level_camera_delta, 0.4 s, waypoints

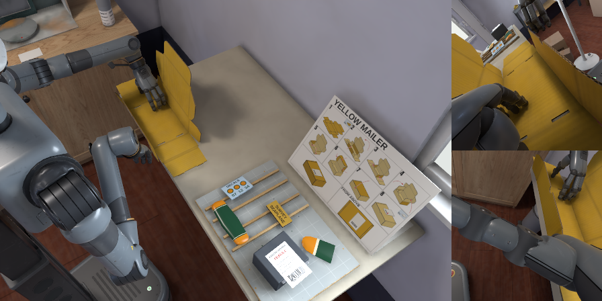R -308 1112 725, -3 95 -32, 9 33 94, 90, tips 123 0 31, 29 106 123, 6 107 125, -18 107 121. L -312 1152 1099, 4 100 0, -62 2 79, 96, tips 17 8 122, 29 -106 123, 6 -108 125, -18 -107 121. Base. Camera 2019, 0 81 59, 100 0 0

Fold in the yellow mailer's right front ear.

R518504517496536501501t500500500i500500500m500500500r500500500 L497516500502500505499t500499500i500500500m500506502r500500500 B500500500
